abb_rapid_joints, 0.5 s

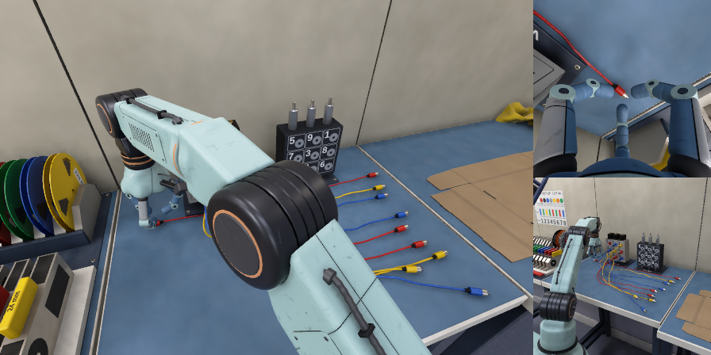R joints -28 38 47 -3 84 -80, 557 295 44, -1 5 -100, -31 95 5, 27, tips 0 -21 133, 19 11 132, -19 11 133. Torso joints 107. Base. Head -18 38. Camera 77 184 488, 75 -24 -62, -31 -95 0
MoveAbsJ [-28.0,37.5,46.8,-2.9,83.6,-80.3], vmax, fine, tool0;
g_MoveTo 27.3;
Set_thumb [0.0,-21.3,132.5];
Set_index [18.8,11.1,132.1];
Set_middle [-18.8,11.1,133.1];
Set_torso [107.1];
Set_base [0.0,0.0,0.0];
Set_head [-18.0,38.0];

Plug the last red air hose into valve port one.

MoveAbsJ [-27.9,40.8,44.8,-3.2,82.6,-82.4], vmax, fine, tool0;
g_MoveTo 27.5;
Set_thumb [0.0,-21.6,132.2];
Set_index [19.3,11.1,132.1];
Set_middle [-19.3,11.7,133.1];
Set_base [-0.1,0.0,0.0];
